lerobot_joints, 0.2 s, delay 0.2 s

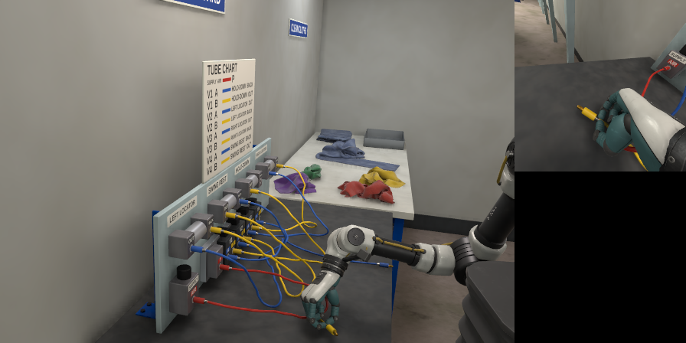R joints 2 24 103 59 -78 -20, 406 -224 851, -20 31 -93, 84 55 0, 0, tips 17 37 106, 20 53 107, 7 44 68, -10 40 60, -21 40 54. Torso joints 425. Base. Camera 500 759 1510, 8 -96 -26, -99 -10 3
{"j1.pos": 2.2, "j2.pos": 24.1, "j3.pos": 102.8, "j4.pos": 58.6, "j5.pos": -77.9, "j6.pos": -20.1, "grip.pos": 0, "thumb_x.pos": 17.3, "thumb_y.pos": 37.4, "thumb_z.pos": 105.5, "index_x.pos": 19.8, "index_y.pos": 52.9, "index_z.pos": 106.7, "middle_x.pos": 6.8, "middle_y.pos": 43.8, "middle_z.pos": 67.8, "ring_x.pos": -9.7, "ring_y.pos": 40.2, "ring_z.pos": 59.9, "little_x.pos": -21.0, "little_y.pos": 39.8, "little_z.pos": 54.3, "t1.pos": 424.7, "forward.pos": 0.0, "left.pos": 0.0, "turn_left.pos": 0.0}

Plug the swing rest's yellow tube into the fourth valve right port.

{"j1.pos": -1.1, "j2.pos": 25.8, "j3.pos": 110.2, "j4.pos": 58.9, "j5.pos": -78.7, "j6.pos": -15.2, "grip.pos": 0, "thumb_x.pos": 20.3, "thumb_y.pos": 58.0, "thumb_z.pos": 92.6, "index_x.pos": 22.9, "index_y.pos": 34.8, "index_z.pos": 93.8, "middle_x.pos": 6.8, "middle_y.pos": 43.8, "middle_z.pos": 63.8, "ring_x.pos": -9.7, "ring_y.pos": 41.3, "ring_z.pos": 57.1, "little_x.pos": -21.2, "little_y.pos": 40.9, "little_z.pos": 51.6, "t1.pos": 424.7, "forward.pos": -0.1, "left.pos": 0.1, "turn_left.pos": 0.0}
